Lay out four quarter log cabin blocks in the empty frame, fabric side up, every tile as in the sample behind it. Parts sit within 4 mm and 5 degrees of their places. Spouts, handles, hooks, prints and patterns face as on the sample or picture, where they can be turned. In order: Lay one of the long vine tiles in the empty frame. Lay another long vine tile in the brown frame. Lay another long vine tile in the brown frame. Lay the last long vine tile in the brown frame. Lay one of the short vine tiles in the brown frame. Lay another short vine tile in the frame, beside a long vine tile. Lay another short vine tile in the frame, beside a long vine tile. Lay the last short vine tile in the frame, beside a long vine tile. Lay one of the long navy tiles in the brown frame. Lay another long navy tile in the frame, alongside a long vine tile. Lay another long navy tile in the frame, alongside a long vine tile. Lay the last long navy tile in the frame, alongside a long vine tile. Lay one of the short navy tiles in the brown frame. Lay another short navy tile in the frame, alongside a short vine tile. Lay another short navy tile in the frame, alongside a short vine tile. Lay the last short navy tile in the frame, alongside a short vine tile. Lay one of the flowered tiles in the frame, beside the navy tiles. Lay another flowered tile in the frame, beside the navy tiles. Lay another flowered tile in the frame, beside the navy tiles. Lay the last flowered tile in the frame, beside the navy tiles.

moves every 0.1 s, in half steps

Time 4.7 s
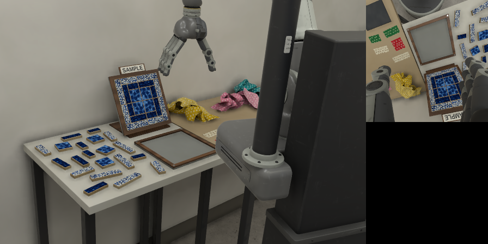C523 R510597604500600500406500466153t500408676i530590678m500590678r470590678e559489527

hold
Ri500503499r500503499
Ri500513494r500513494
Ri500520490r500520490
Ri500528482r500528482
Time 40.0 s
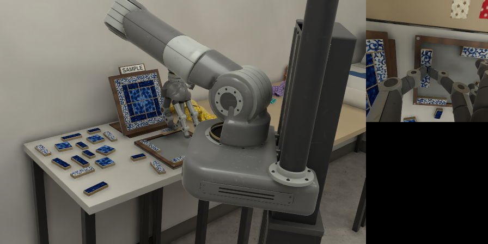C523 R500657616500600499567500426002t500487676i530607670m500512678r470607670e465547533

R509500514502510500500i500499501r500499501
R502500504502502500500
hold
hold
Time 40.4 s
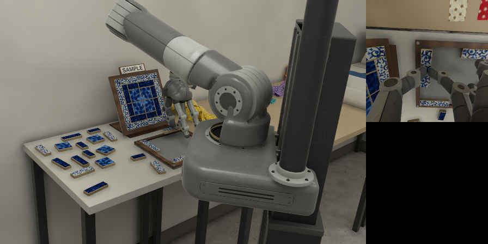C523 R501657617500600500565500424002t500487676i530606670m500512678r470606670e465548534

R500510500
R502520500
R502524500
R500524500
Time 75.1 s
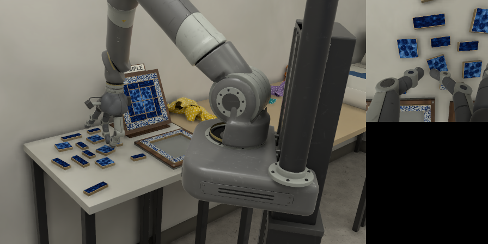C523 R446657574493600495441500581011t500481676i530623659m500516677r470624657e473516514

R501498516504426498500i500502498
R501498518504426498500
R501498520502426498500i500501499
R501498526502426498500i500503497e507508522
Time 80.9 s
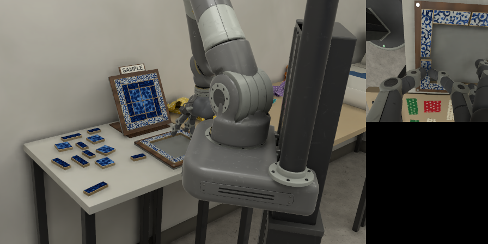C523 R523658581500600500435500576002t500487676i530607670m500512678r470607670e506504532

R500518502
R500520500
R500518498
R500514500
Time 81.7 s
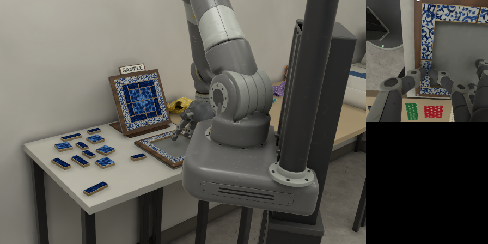C523 R524663581500600500435500576002t500487676i530607670m500512678r470607670e507507536

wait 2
Rt500502499i500504497m500497499r500505497
Rt500497500i500512491m500501500r500511492
Rt500494500i500516489m500504500r500517488
Rt500494500m500505500r500514489
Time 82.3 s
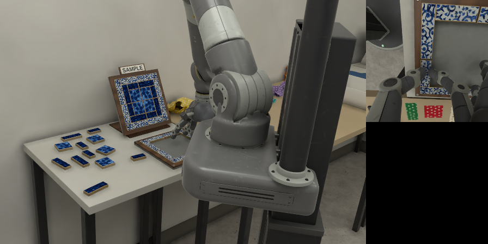C523 R524663581500600500435500576005t500485676i530616663m500513678r470616664e507507536

Ri500508494
Rt500498500i500503497
hold
R500498498i500501499
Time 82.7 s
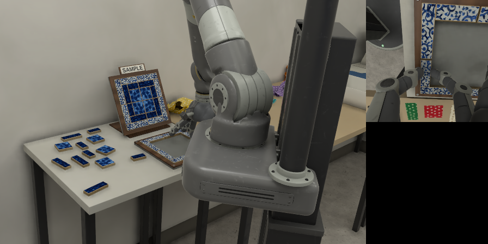C523 R524663581500600500435500576013t500481676i530624658m500517678r470624657e507507536

R500486498
R498474498
R488472491500498500500
R471474477
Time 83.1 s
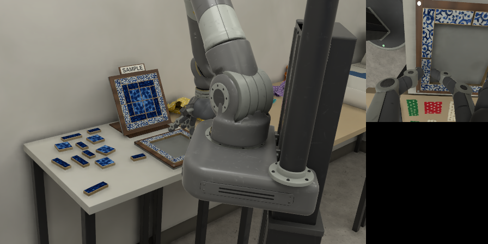C523 R524659581500600500435500576013t500481676i530625657m500517678r470624657e507504532

R444480454498498500500
R419488433498496500500e459480442
R407496424500494500500e453484438
R402500422500494500500e457486440
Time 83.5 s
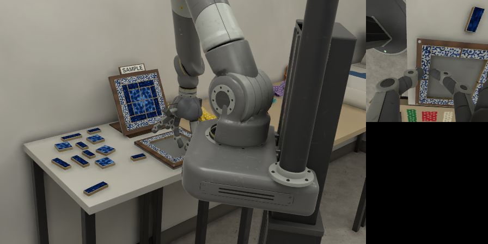C523 R510655569500600500433500574013t500481676i530625657m500517678r470624657e499500520

R402500422500494500500
R404500422500494500500
R404500422498494500500
R402500422498494500500
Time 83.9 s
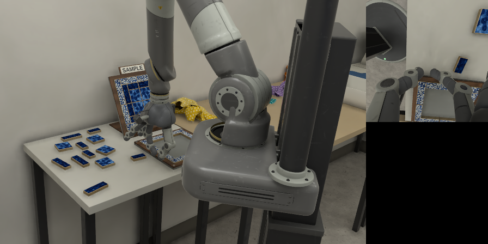C523 R485655550501600500429500571013t500481676i530625657m500517678r470624657e490498506

R403500424500494500500
R405500424500494502500
R404500422498494502500
R405500424498494502500
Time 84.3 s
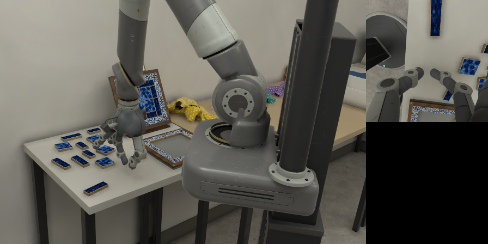C523 R464655532500600500426500568013t500481676i530625657m500517678r470624657e482499491

R407502426500494500500
R417504434500496500500
R440504451500496502500e480514459
R465502472e489508476
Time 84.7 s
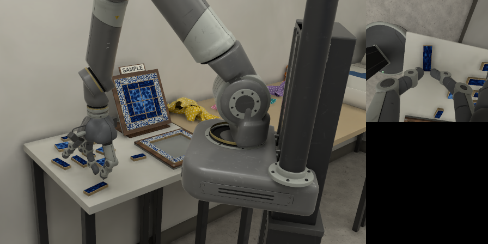C523 R446656518501600501424500565013t500481676i530625657m500517678r470624657e476502478

R485502489e496504494
Re500500502
R500500500
R500498500
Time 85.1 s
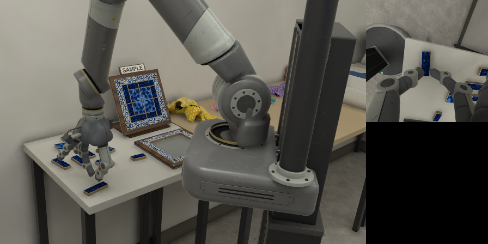C523 R444656516500600500424500565013t500481676i530625657m500517678r470624657e476502477

R500502500
R500516502498500500500
R500528502
R500530502
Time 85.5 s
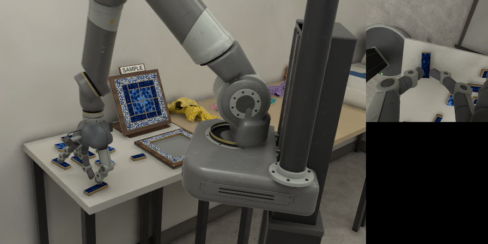C523 R444660516500600499424500565013t500481676i530625657m500517678r470624657e473504479

R500526498500498500500
R500518498
R500512500
hold
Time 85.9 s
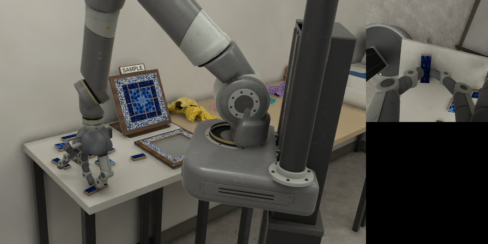C523 R444664516500600499423501564013t500481676i530625657m500517678r470624657e471507481

hold
hold
Rt500505500m500495500
hold
Rt500505500m500495500
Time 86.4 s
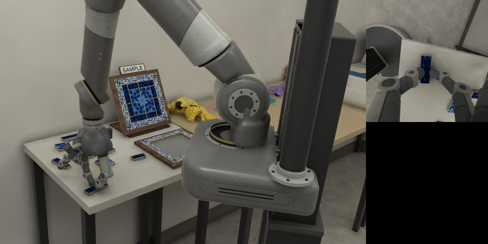C523 R444664516500600499423500564007t500484676i530625657m500514678r470624657e471507481

Rt500505500m500495500
Rt500505500m500495500
Rt500505500m500495500
R500494500t500502499i500498501m500496498r500499501
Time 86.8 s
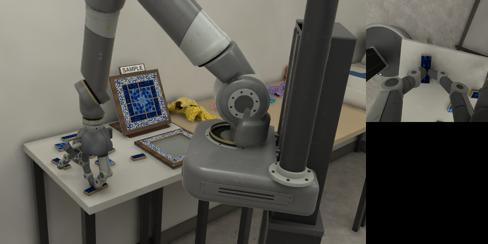C523 R444664516500600499423500564002t500487677i530625657m500512679r470624657e471507481

R500482500t500503498i500494505m500494497r500497503
R506472508i500493506r500495505
R519472517500502500500i500493506r500493506
R540478536500504500500t500504498i500492506r500492506
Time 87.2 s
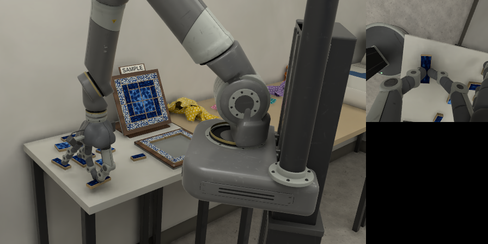C523 R446658519500600499424500565002t500486676i530617663m500511679r470619662e474503480

R565484561500506500500i500492506r500492506
R581490576500506500500i500493505r500492506
R586496582500506500500i500494504r500493505
R588500582500508498500r500493504
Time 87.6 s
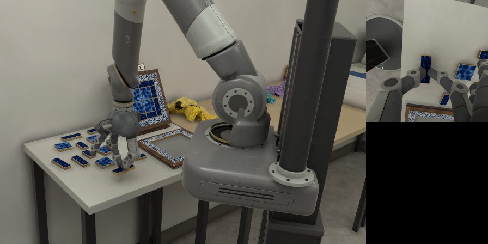C523 R464657536499600499427500568002t500486676i530609669m500511679r470610668e482500493

R590502582500508498500
R590502582500506500500i500498501e527502563
R590500582502506500500
R588500582502508498500
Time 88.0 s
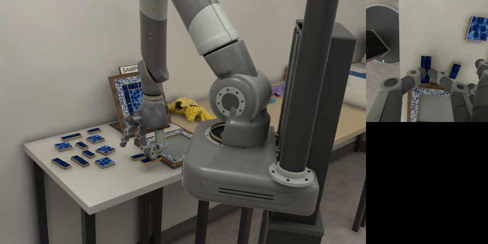C523 R482657552499600499430500572002t500486676i530607670m500511679r470606670e488500508

R588500582500508498500
R586500580500506500500
R581500576502506500500
R567502561502506500500
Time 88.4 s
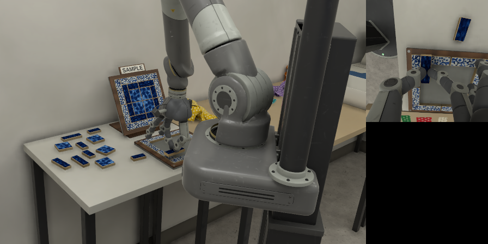C523 R503657572500600499435500576002t500486676i530607670m500511679r470606670e496502521

R544502540
R523500521502502498500
hold
hold
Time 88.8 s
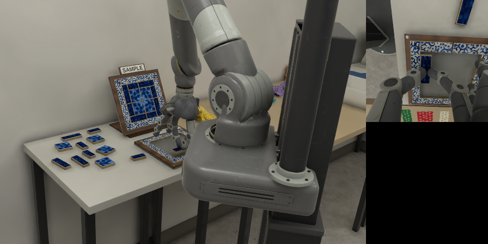C523 R508657576500600500435500576002t500486676i530607670m500511679r470606670e498504525

hold
hold
R500510502
R498518502
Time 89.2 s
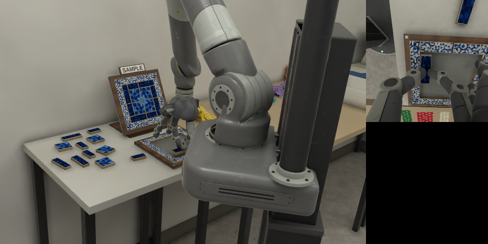C523 R508659576500600500436500577002t500486676i530607670m500511679r470606670e498504526

R498522500
R500520498
R500512494
R500504492
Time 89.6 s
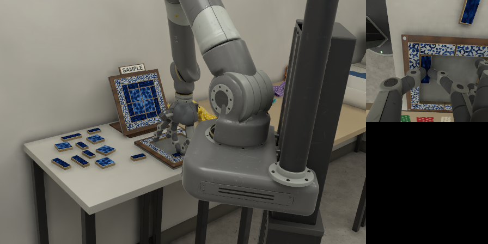C523 R507662575500600500436500576002t500486676i530607670m500511679r470606670e498506529

R500500494500498500500
hold
R500500498
hold
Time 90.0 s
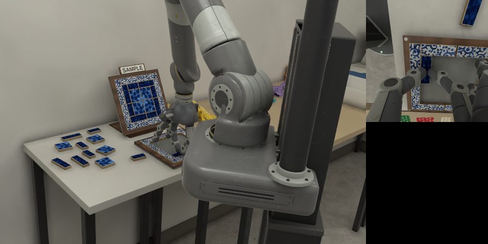C523 R507662575500600500435500576002t500487676i530607670m500512679r470606670e498506529

Rm500494497
Rt500501499i500505497m500496498r500505497
Rt500497500i500512491m500501499r500511493
Rt500494500i500516489m500505499r500513491
Ri500513490r500512491
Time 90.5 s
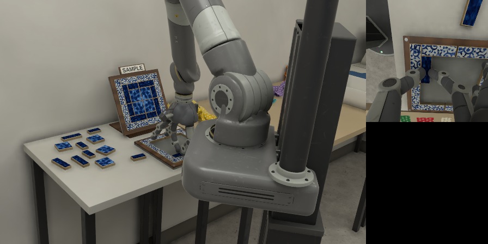C523 R507662575500600500435500576007t500484676i530619662m500514678r470617663e498506529

Rt500495500i500508493m500505500r500510492
Rt500496500i500504497
Rm500501500
R500498500t500499500
